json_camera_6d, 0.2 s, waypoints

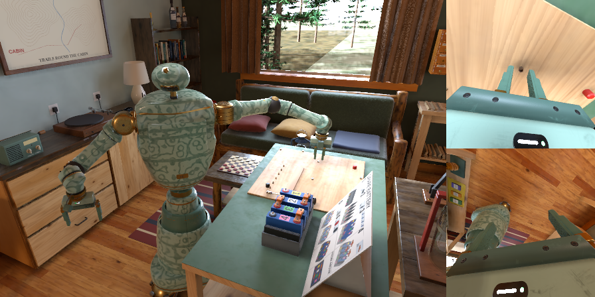R -564 290 1213, -1 87 49, -97 12 -23, 110. L 547 51 1703, 1 91 41, 95 11 -28, 30. Base. Camera 802, -2 -91 -41
{"right": {"position": [-0.564, 0.290, 1.213], "rotation": [0.255, 0.475, -0.842, -0.967, 0.120, -0.226], "gripper": 0.110}, "left": {"position": [0.547, 0.051, 1.703], "rotation": [0.307, -0.391, 0.868, 0.952, 0.114, -0.285], "gripper": 0.030}, "base": [0.000, 0.000, 0.000]}

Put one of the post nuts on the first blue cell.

{"right": {"position": [-0.564, 0.290, 1.213], "rotation": [0.255, 0.475, -0.842, -0.967, 0.120, -0.226], "gripper": 0.110}, "left": {"position": [0.547, 0.059, 1.706], "rotation": [0.329, -0.387, 0.861, 0.944, 0.122, -0.306], "gripper": 0.030}, "base": [0.000, 0.000, 0.000]}
